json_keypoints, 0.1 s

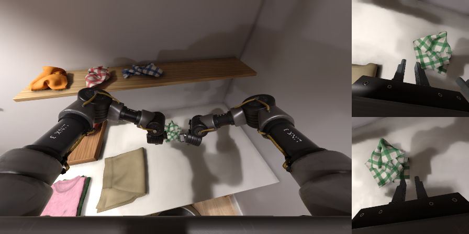R 559 -66 856, 57 10 -82, 16 -99 -1, 24. L 543 114 881, 54 10 -84, 19 -98 0, 24. Base. Head 0 48. Camera 129 -1 1526, 67 0 -74, 0 -100 0
{"right": {"points": [491.4, -77.7, 954.3, 556.0, -44.7, 856.2, 562.9, -87.8, 856.0]}, "left": {"points": [478.3, 102.3, 981.5, 546.7, 92.6, 880.9, 538.4, 136.0, 880.8]}, "base": [0.0, 0.0, 0.000], "head": [-0.001, 0.837]}

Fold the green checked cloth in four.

{"right": {"points": [495.1, -57.8, 945.4, 562.2, -28.1, 847.9, 566.8, -71.6, 847.7]}, "left": {"points": [478.6, 102.6, 981.6, 547.0, 92.8, 881.0, 538.7, 136.2, 880.9]}, "head": [-0.003, 0.838]}
